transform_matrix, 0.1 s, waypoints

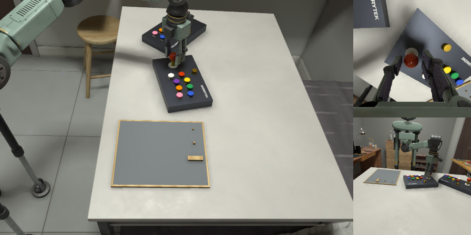R 790 181 83, 0 0 -100, 70 -72 0, 44. Camera 649 -707 789, 13 64 -76, 99 -11 7
matrix: 0.717 0.698 0.001 0.790 0.698 -0.717 -0.002 0.181 -0.001 0.002 -1.000 0.083; gripper: 0.044

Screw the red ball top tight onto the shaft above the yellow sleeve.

matrix: -0.104 0.995 0.003 0.790 0.995 0.104 -0.001 0.181 -0.001 0.003 -1.000 0.083
